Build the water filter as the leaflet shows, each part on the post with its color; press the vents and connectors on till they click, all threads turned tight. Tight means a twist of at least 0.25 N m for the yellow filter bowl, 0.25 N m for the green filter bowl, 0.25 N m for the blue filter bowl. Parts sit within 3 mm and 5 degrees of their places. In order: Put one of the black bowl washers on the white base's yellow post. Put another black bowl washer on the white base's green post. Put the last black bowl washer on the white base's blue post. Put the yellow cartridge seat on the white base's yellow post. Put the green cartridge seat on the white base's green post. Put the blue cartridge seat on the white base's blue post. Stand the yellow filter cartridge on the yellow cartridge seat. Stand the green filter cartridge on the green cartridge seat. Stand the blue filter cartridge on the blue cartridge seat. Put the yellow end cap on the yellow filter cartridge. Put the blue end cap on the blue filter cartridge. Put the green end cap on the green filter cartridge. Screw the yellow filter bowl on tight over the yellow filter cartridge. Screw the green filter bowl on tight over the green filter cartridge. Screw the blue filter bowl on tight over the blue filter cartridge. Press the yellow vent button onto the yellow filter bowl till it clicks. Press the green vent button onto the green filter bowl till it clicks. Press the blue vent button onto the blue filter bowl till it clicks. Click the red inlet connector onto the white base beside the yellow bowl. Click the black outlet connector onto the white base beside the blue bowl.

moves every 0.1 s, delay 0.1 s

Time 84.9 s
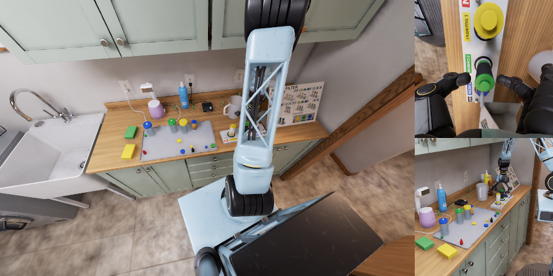C554 R567682409499600502476498597053t500461661i530622659m500537663r470621661e535519348

R500497500r500502498
R500488500i500503497r500501498
R499477500r500504496
R495468500
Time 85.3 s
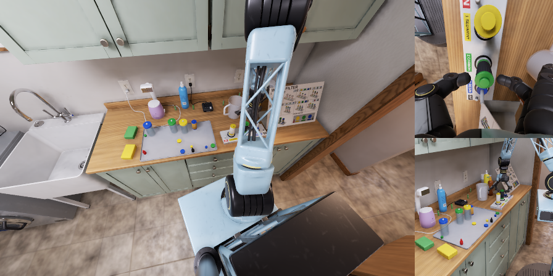C554 R567678409499600502476498597053t500461661i530621660m500537663r470621660e535518346

R489466501r500505496
R473470504r500505496
R456477506500501500500r500503497
R444487508499502500500
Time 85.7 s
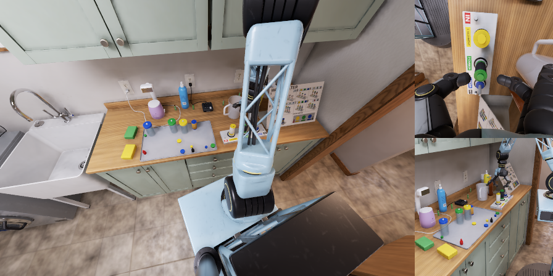C554 R558665410498600503477497597053t500461661i530622660m500537663r470625657e531512335

R440496508
R439503509499502500500r500503497
R438505508
R437507508500502500500
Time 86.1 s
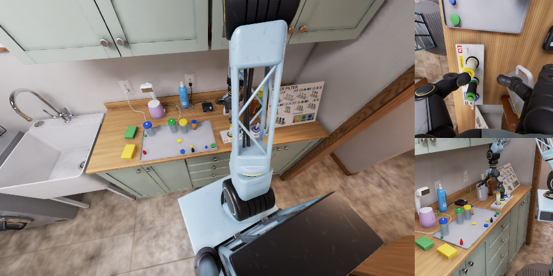C554 R532663413499600501480499598053t500461661i530622660m500537663r470622659e521511332

R438508509500502500500e469509506
R439509510
R439511510500501500500
R440512511500502500500
